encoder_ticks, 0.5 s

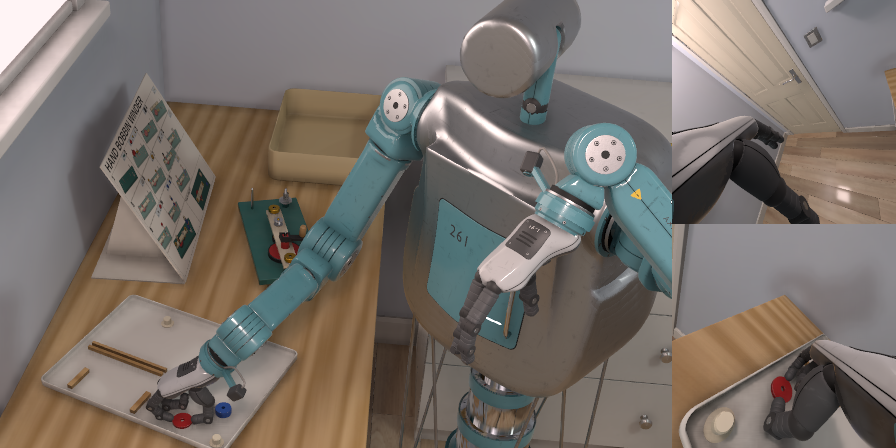R joints 26 13 -25 82 -14 -81 68, 529 -257 0, 0 1 -100, 71 -70 -1, 17, tips 17 24 106, 17 68 107, 6 44 67. L joints 106 56 -51 116 84 -111 54, 425 267 504, 0 0 -100, -100 0 0, 96, tips 15 12 123, 21 -106 124, 4 -106 125. Torso joints 343. Base. Camera 1133 766 1188, -56 -62 -55, -76 65 5
2344,2191,1761,2985,1887,1122,2822,17,17,24,106,17,68,107,6,44,67,3260,2680,1462,3364,2999,787,2663,96,15,12,123,21,-106,124,4,-106,125,343,0,0,2048

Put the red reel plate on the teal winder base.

2304,2228,1791,3106,1906,1051,2795,2,17,27,105,18,63,106,6,44,64,3260,2680,1462,3364,2999,787,2663,96,15,12,123,21,-106,124,4,-106,125,343,0,0,2048
